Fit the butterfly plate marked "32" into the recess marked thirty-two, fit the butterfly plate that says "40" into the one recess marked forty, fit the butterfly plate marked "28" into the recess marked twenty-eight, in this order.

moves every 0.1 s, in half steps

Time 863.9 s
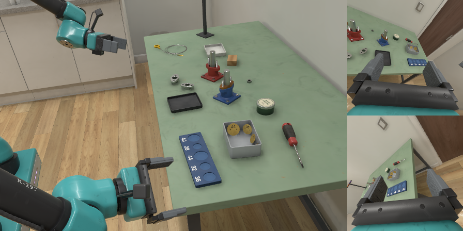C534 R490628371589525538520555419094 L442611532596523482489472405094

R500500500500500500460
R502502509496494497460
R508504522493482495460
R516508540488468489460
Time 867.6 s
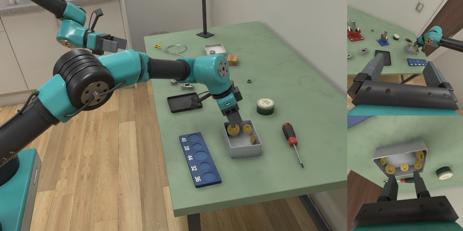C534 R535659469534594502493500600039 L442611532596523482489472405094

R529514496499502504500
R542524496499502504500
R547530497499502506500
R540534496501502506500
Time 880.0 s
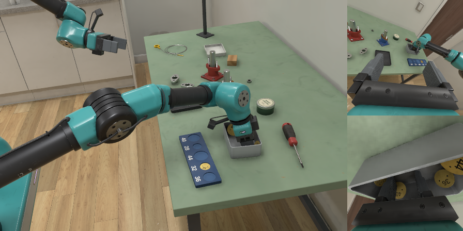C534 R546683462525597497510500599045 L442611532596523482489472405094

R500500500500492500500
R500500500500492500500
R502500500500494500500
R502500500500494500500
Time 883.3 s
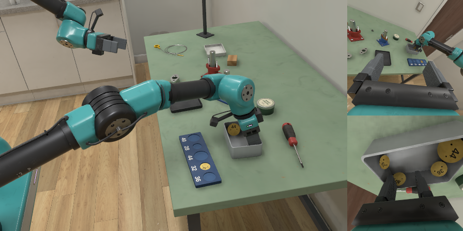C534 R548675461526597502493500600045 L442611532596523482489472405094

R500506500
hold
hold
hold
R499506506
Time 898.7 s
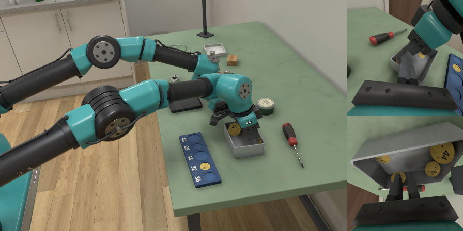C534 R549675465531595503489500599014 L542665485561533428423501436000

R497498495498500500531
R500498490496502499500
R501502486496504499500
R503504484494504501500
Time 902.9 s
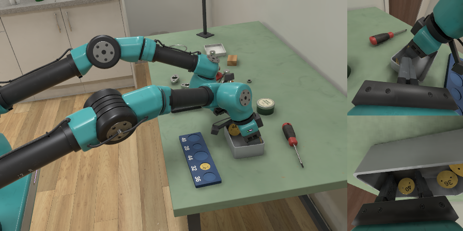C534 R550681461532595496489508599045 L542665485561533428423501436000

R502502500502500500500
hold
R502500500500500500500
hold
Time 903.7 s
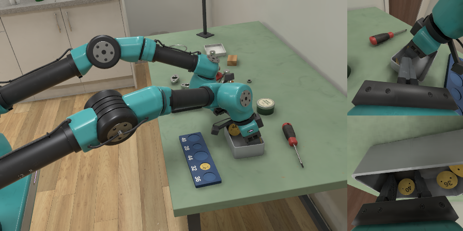C534 R550682461531595497489507599042 L542665485561533428423501436000

R502500500500500500497
hold
R502500500500500498497
hold
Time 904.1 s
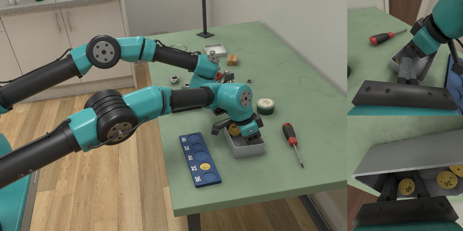C534 R550682461532595497489507599039 L542665485561533428423501436000

hold
hold
hold
R498500500
R496496499
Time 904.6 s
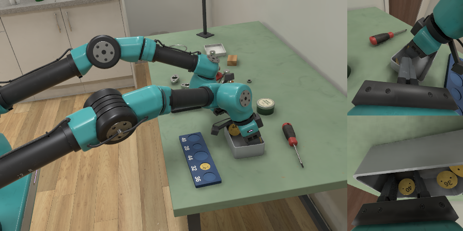C534 R550681461532595497489507599039 L542665485561533428423501436000

R492484500
R489466502
R483444503
R475432503500502502500
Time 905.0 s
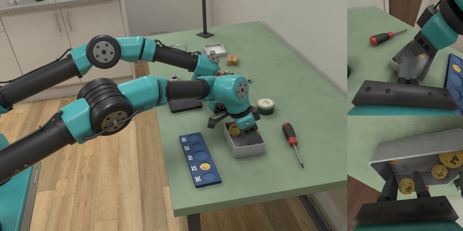C534 R547672461532595497489507599039 L542665485561533428423501436000

R465424503507508505500
R458434508516514509500
R449456512527526516500
R442482515538540524500
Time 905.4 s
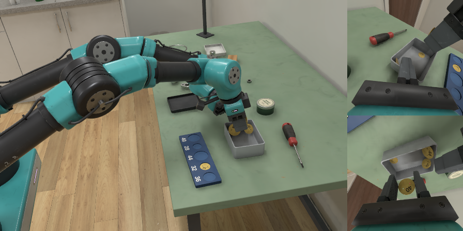C534 R536660463524597507504492600039 L542665485561533428423501436000

R438496514543548529500
R440498514543550529500
R442500515542552533500
R444500515538552534500
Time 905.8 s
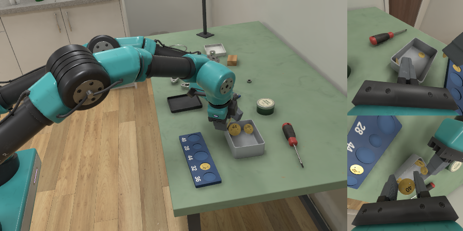C534 R523660466509595531545469583039 L542665485561533428423501436000

R444500515536554536500
R444500513534554535500
R447500512531554537500
R446500514529554538500
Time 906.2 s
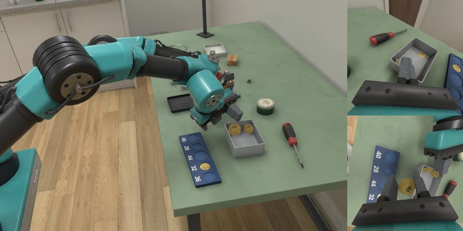C534 R511660469502587550581470550039 L542665485561533428423501436000

R448502514529554538500
R454504515527552538500
R460514518523548537500
R467524524520544535500
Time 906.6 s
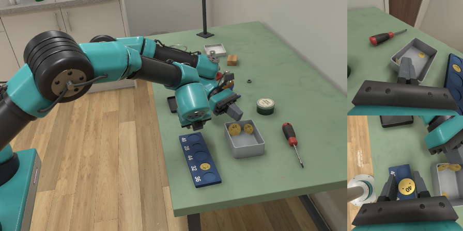C534 R501661473501577564599490510039 L542665485561533428423501436000

R480542529513534525500
R496554532509520516500
R505550527504510509500
R509538518
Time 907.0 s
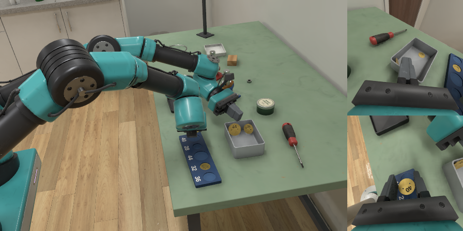C534 R500671479502574568600500496039 L542665485561533428423501436000

R506520509
hold
R500500500
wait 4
R500510508
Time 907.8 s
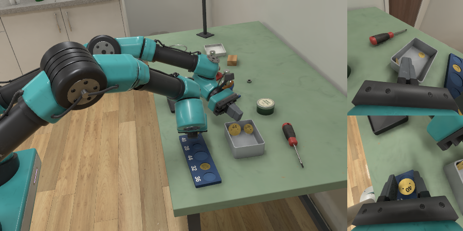C534 R501673479503574568600500496039 L542665485561533428423501436000

R499520516
R499524516
R500518508
R501516504
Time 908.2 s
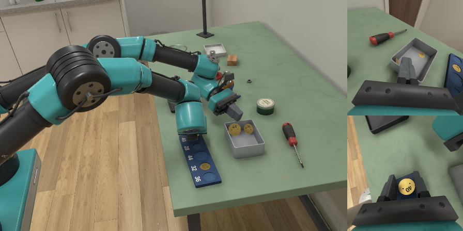C534 R500677482503574568600500496039 L542665485561533428423501436000

R500512500500500500507
R500506500
hold
hold
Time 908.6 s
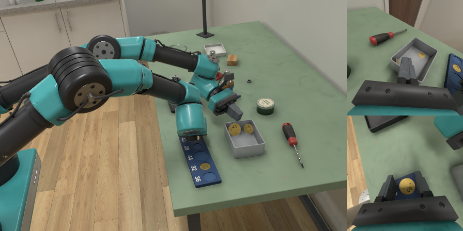C534 R500678482503574568600500496046 L542665485561533428423501436000

hold
hold
R502484498
R503464495
R513444476
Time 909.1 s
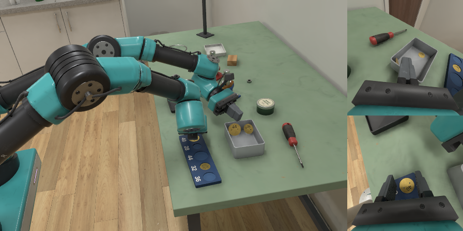C534 R501675482503574568600500496046 L542665485561533428423501436000

R528438455498496500485
R559452440488488498500
R584474437476480499500
R595498444464478499500
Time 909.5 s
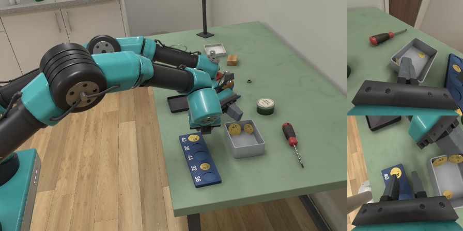C534 R512665470498579561600499504031 L542665485561533428423501436000

R600508449456482497500
R589514461458490498500
R580514469462498496500
R568516477468502496500
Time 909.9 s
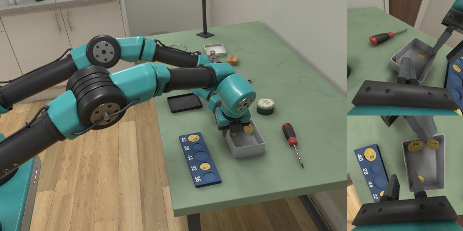C534 R531666461495594535599500513031 L542665485561533428424501436000

R553518488480502498500
R537520497490500498500
R520516502
R508508502
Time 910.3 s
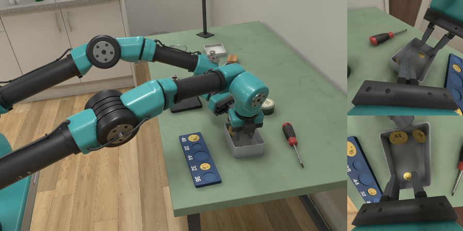C534 R540669460497597526599500513031 L542665485561533428424501436000

hold
hold
hold
hold
hold
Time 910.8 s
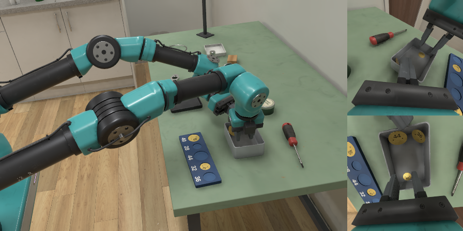C534 R540669460497597526599500513031 L542665485561533428423501436000

R502518502500502500500
R502534502
R502546500
R504546499
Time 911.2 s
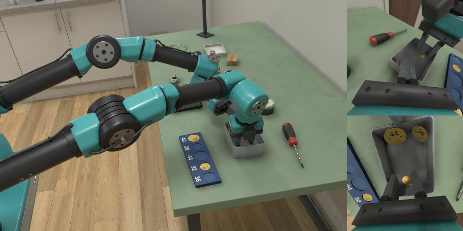C534 R540677460497597526599500512031 L542665485561533428423501436000

R502544498
R500532500
R500514500
hold
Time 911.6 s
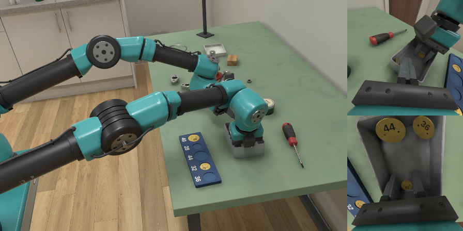C534 R540682460497597526599500512031 L542665485561533428423501436000

hold
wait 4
R502504500
R502506500
R502508500
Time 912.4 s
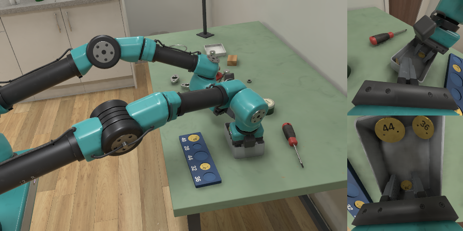C534 R540683460497597526599500512031 L542665485561533428423501436000

R500506502
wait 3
R500508500
R500510500
R500512500
R500516500500500500496
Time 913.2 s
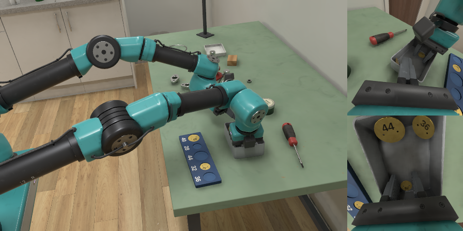C534 R540683460497597526599500512031 L542665485561533428423501436000

hold
hold
R502516500500500500496
hold
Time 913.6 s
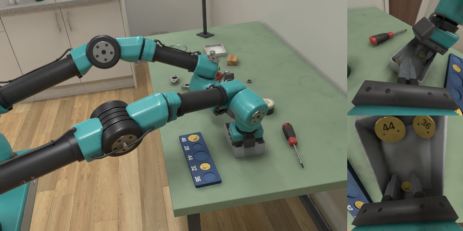C534 R540683460497597525599500512026 L542665485561533428423501436000

R502516500500500500496
hold
hold
R502508500502500500510
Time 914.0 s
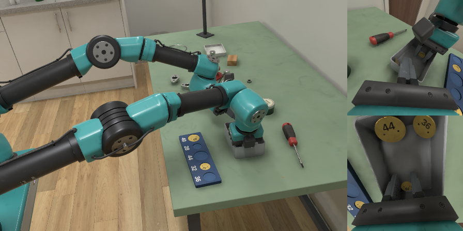C534 R540683460496597525599501512027 L542665485561533428423501436000

R502504500502500500506
R500502500
R500500500
R502500500498500500500
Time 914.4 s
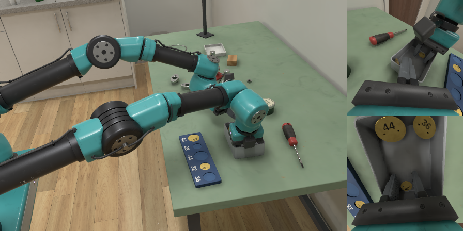C534 R540683460496597526599501512032 L542665485561533428423501436000

R502498500496500499500
R500498498494500499500
R501496496492500498500
R500502498
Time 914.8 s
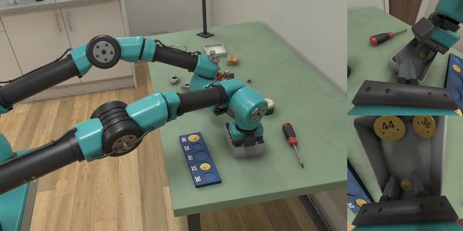C534 R540682459497598521599501512032 L542665485561533428423501436000

hold
R502506498
hold
R500506500
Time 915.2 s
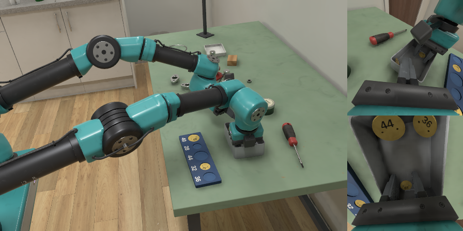C534 R540683459497598521599501512032 L542665485561533428423501436000

R500506500
hold
hold
R502508500500500502500
R500510498
